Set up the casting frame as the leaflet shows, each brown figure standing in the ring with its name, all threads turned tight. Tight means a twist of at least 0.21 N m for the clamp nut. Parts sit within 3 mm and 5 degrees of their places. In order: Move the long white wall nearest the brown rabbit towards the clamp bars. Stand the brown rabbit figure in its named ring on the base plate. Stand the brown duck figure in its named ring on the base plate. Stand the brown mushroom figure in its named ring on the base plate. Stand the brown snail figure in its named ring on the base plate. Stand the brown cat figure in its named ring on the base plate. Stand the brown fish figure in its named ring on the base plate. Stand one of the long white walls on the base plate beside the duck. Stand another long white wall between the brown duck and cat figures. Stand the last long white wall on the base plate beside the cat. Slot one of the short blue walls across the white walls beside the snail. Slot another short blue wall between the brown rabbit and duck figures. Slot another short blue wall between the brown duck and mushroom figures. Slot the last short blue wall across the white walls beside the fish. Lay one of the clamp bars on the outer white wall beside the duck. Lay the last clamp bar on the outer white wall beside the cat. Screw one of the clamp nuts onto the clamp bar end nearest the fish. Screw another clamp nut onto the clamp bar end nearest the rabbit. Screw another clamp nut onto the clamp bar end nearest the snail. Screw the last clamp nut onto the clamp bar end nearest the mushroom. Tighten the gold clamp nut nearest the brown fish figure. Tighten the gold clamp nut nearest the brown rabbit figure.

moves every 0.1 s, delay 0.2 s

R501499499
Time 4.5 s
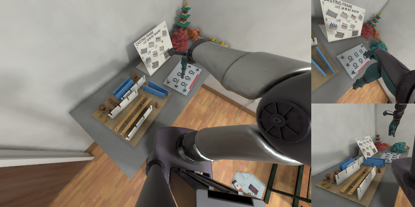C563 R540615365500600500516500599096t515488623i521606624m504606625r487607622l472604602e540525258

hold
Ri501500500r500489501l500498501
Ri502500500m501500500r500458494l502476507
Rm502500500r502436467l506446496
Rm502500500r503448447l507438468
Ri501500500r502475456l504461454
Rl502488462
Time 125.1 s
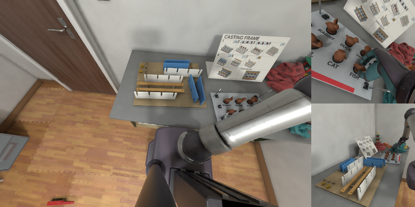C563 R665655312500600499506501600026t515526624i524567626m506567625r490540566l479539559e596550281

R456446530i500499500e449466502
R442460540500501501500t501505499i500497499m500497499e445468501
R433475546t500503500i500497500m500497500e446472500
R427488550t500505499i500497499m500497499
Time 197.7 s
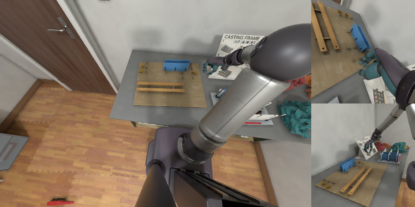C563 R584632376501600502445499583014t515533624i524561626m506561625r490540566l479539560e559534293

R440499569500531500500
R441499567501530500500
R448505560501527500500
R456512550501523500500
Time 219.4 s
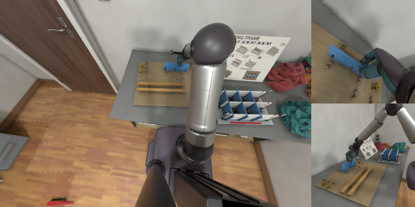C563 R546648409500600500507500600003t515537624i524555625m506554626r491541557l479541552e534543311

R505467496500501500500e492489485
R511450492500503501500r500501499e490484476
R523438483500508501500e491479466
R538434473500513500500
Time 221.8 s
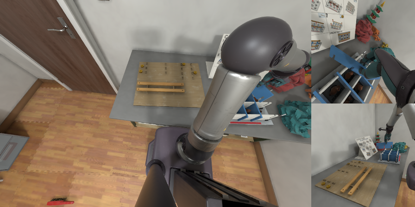C563 R650618334500600500596500527003t515537624i523555625m505554625r490543556l478542551e546534297

R550507463500517499500
R536514473500512499500t499518494e527520518
R520518484500507500500e519516514
R510517491e511511510
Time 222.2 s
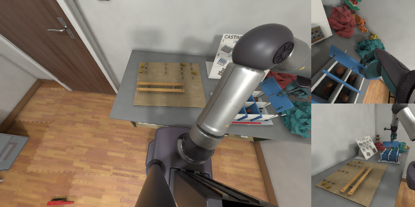C563 R670619319500600500600500503003t515537624i523555625m505554625r490543556l478542551e559541305

R503511496500502499500e505505505
hold
hold
hold
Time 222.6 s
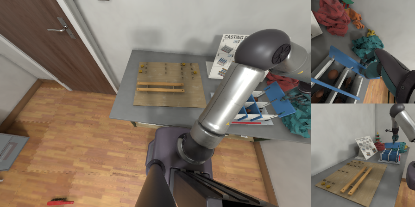C563 R676624315499600500600501496003t514536625i523555625m505554625r490543556l478542551e564545308

hold
hold
R499499499
R498499499
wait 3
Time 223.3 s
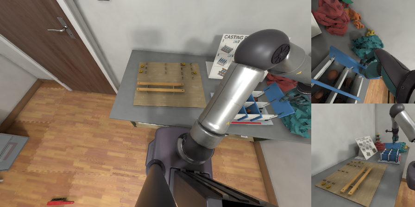C563 R676625315500600500600500496003t514536625i523555625m505554625r490543556l478542551e564545308

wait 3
R500499499501499501500
R500500499503498501500
R500500499504497502500
R500501499504497502500
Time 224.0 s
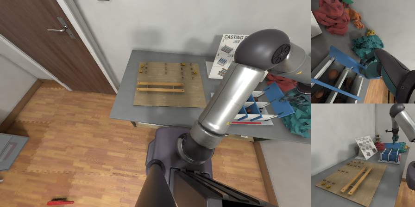C563 R675625315500600500600500496003t514536625i523555625m505554625r490543556l478542551e564545308

R500505499503498501500
R500510499
R500516499
R499521499
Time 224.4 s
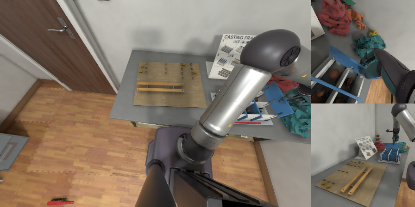C563 R676626316498600504600502499003t514536625i523555625m505554625r490543556l478542551e566543305

R499523498
R499523499
R499520499
R500517499
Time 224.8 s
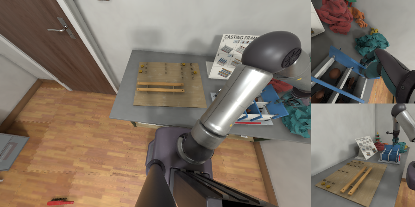C563 R676633315498600504600502499003t514536625i523555625m505554625r490543556l478542551e568544305

R499514499
R499510499
R499506499
hold
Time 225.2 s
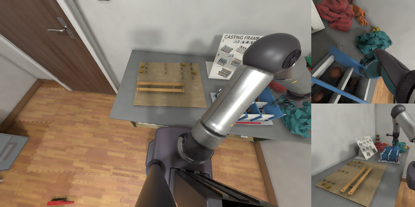C563 R676639315498600505600502499003t514536625i523554625m505554625r490543556l478542551e570546306

hold
hold
R499501499
R499503499
R499508499
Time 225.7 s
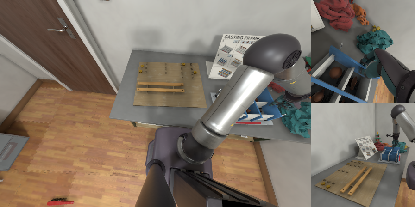C563 R676640315498600505600502499003t514536625i523554625m505554625r490543556l478542551e571546306

R499511499
R499514499
R498514499
R498512499
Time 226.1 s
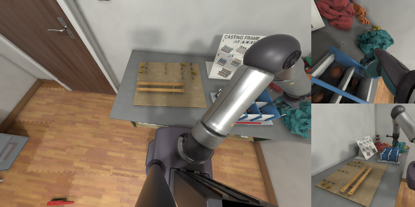C563 R676642315498600505600502499003t514536625i523554625m505554625r490543556l478542551e572547307

R498509499
R499505499
hold
hold
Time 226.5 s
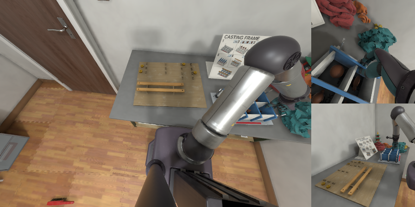C563 R675646315498600505600502499003t514536625i523555625m505554625r490543556l478542551e573548307

hold
Rt499509497i499495498m500494497
Rt500499500i500499500m500499500
Rt500498500i500502500m500502500
Rt500496500i500504500m500504500
Rt500494500i500508500m500509500r500499502l500499501
Ri500508500m500509500r500500504l500498504
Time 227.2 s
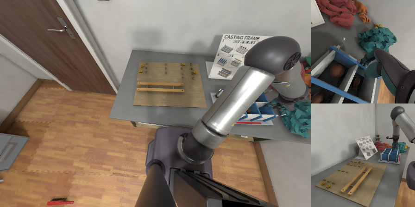C563 R675647315498600505600502499007t514534625i524556625m505555625r490543556l478542551e574548307

Rt501498500i500505500m501505500r500499504l500499503
Ri500501500r500497504l501499505
Rr500497504l501499504
Rr500498504l501499504
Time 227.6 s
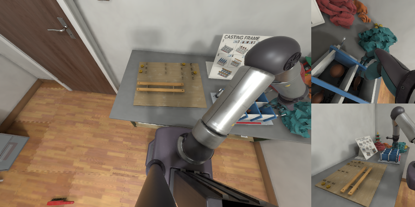C563 R675647315498600505600502499019t514529625i524564625m506564625r490542560l478540554e574548307

R499496499r500500502l500500502
R499491499r500500502l500500502
R496479500499499500500l500500501
R492463502499497500500r500500502
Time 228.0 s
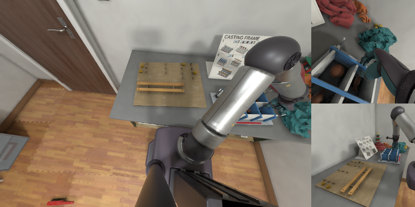C563 R675647315498600505600502499018t515530625i524563625m506563625r490540564l479539559e574548307

R480458506499494500500r500501501
R464463511500491500500
R446476516500487500500
R432487521500483500500
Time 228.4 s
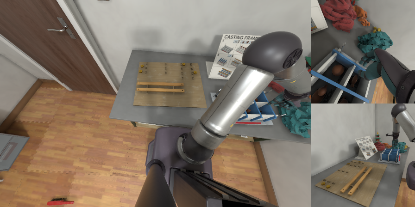C563 R672637317498600504600502503018t515530625i524563625m506563625r490540566l479539560e569545305

R422494524499480500500t500491500i500509500m500509500
R417498525499478500500
R415500526499478500500
R414500526500478500500e458482460
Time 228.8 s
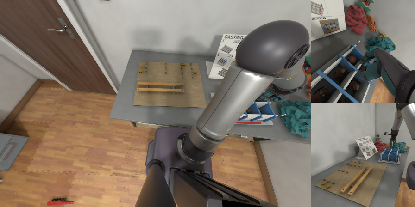C563 R651632324498600503598501521026t515526625i524567625m506568625r490540566l479539560e555535297

R414500526500478500500
R414501526500477500500
R415501525499477500500
R416501525499478500500
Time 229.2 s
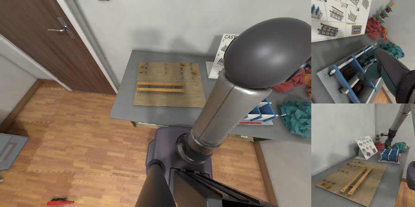C563 R625632333498600502590501544036t515521625i524572625m506572625r490540566l479539560e541529285

R416501525499478501500e491493457
R415500526500478501500e503494458
R415500526500478501500e509495462
R415499527500477500500
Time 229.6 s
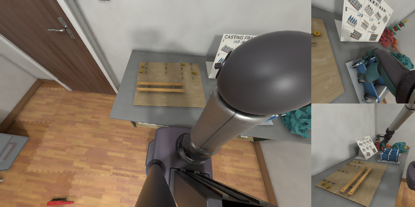C563 R599632341499600500577501564036t515521625i524572625m506572625r490540566l479539560e532526273

R414500526500477500500
R414500526500477500500
R414500526500478500500
R414499526500478500500
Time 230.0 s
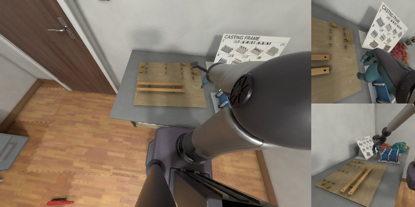C563 R572632351499600500559501581036t515521625i524572625m506572625r490540566l479539560e534525263

R414500526500478500500
R414501525500477500500
R415508525500477500500
R416520525500478500500
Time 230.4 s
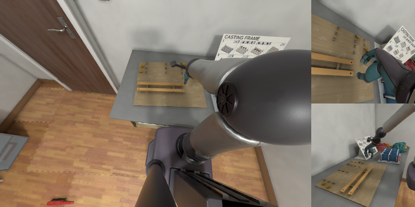C563 R545632360500600499538501592036t515521625i524572625m506572625r490540566l479539560e530525264

R423532523500480501500
R433543520500483501500
R450543515501487501500
R468534509501491501500
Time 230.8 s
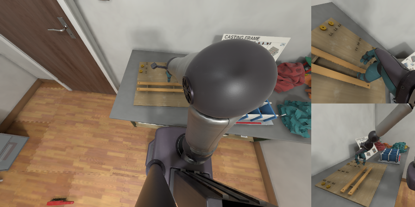C563 R520639368501600499515501599036t515521625i524572625m506572625r490540566l479539560e521528272

R483522505
R493511502
hold
hold
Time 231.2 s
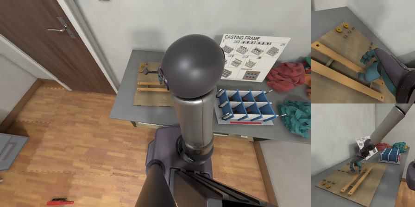C563 R509649372501600499506500600036t515521625i524572625m506572625r490540566l479539560e513533283

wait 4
R502499499
hold
R502499499
hold
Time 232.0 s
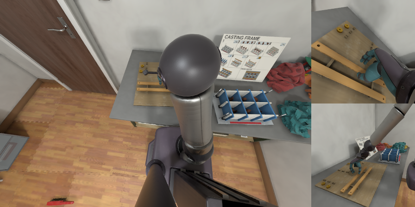C563 R508650372500600500505500600036t515521625i524572625m506572625r490540566l479539560e512533284

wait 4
R502503499
R502508500
R502517500
R502524500
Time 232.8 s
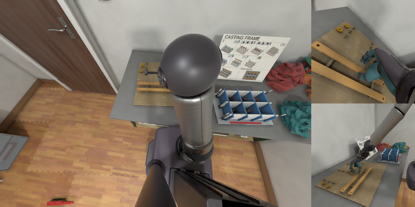C563 R509650372500600500505500600036t515521625i524572625m506572625r490540566l479539560e512533284

R502524499
R502519499
R501511499
hold
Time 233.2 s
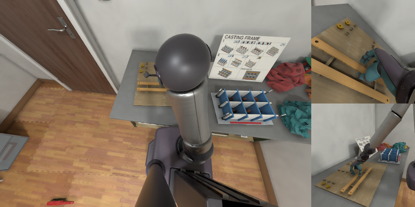C563 R509656372500600500505500600036t515521625i524572625m506572625r490540566l479539560e510536289

hold
Rt500507500i500495500m500495500
hold
Ri500495500m500495500
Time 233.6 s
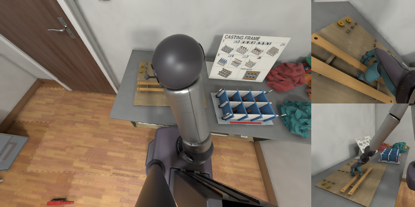C563 R509659372500600500505500600036t515521625i524572625m506572625r490540566l479539560e509537291

Rt500506500i500495500m500495500
Rt500505500i500495500m500495500
Rt500505500i500494500m500495500
Rt500504498i500498499m500498499
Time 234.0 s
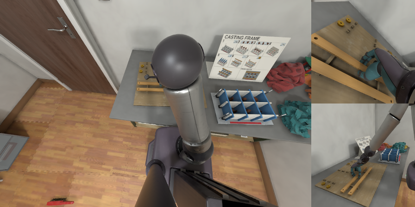C563 R509659372500600500505500600023t515528625i524566626m506567625r490540566l479539560e509537291

Rt501511496i499495498m500496498r500500498l500500498
Rt502518494i499493497m500493497r500500497
Ri499492498m499493497l501500497
Rt502517495i499491498m499492497r500500497
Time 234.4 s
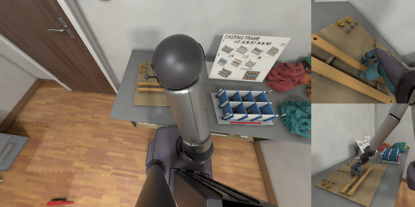C563 R509659372500600500505500600021t515529624i524565625m506565625r490540566l479539559e509537291

Rr500500497l501501497
hold
Rr500500497l500500498
Rl500500498
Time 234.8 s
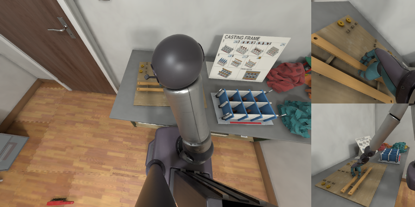C563 R509659372500600500505500600019t515531624i524564626m506565625r490540562l479539556e509537291

Rr499500497l500500498
hold
Rr500501498l500501498
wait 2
R502493499r499501499l500501499
R506484498
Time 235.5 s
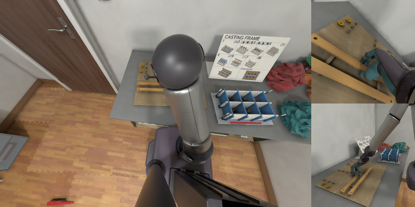C563 R509659372500600500505500600019t515530624i524564626m506565625r490541557l479541551e509537291

R517466496
R531450494500499500500r500502499
R551438490
R568433486
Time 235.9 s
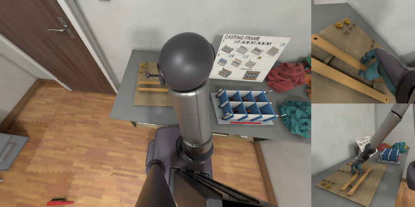C563 R512653371500600500505500600019t515530624i524564626m506565625r490542556l478542551e512535288

R581438483
R587447482
R590464481
R591479481
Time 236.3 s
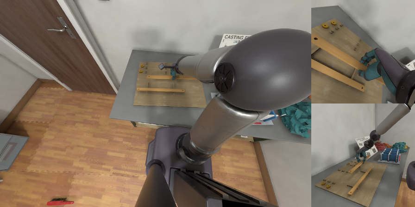C563 R532634368500600500505500600019t515530624i524564626m506565625r490543556l478542551e532526274

R592491481
R592496481
R592499482
R592499482
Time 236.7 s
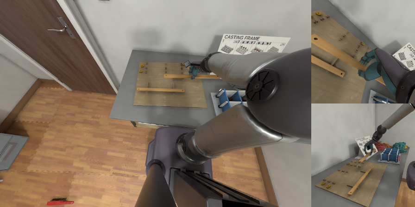C563 R560627361500600499505501600019t515530624i524564626m506565625r490543556l478542551e540525265

R593499482e516505530
R593499481
R593499481
R592499481
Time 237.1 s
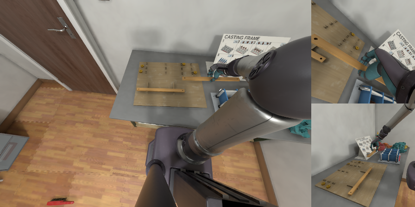C563 R589627356500600499505501600019t515530624i524564626m506565625r490543556l478542551e544526271

R592500480
R591500481
R586500481
R577501483
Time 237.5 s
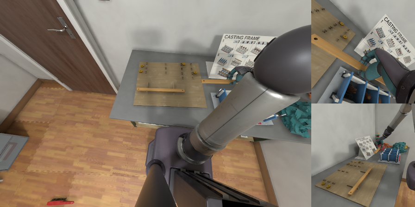C563 R618627350500600500504500600019t515530624i524564626m506565625r490543556l478542551e554529282

R560507486
R543513490e532519516
R525517494e522514512
R512517497e514510509
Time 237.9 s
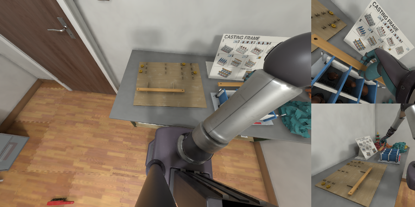C563 R641628344500600499504501600019t515530624i524564626m506565625r490543556l478542551e568536290

R504512498
Rt501516495i498490497m500492497
hold
hold
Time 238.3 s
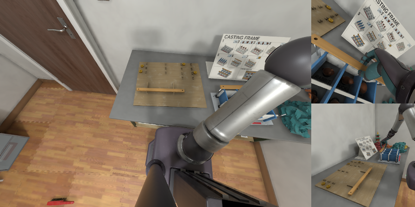C563 R646633343500600500504500600019t515530624i524564626m506565625r490543556l478542551e574540293

R499499499500499500500
hold
hold
hold
hold
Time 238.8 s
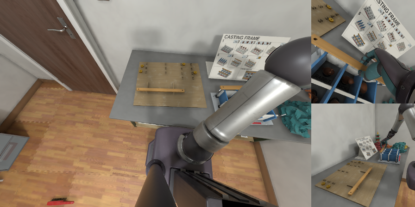C563 R646634343500600500504500600019t515530624i523564626m506565625r490543556l478542551e574540293

hold
hold
R498499500
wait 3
R499499499
hold
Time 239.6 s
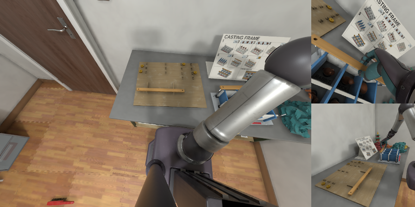C563 R645634344500600500503500600019t515530624i523564626m506565625r490543556l478542551e574540293

hold
R499501498502501500500
R498502497504501500500
R498504496505501501500
R497504496505501501500
hold
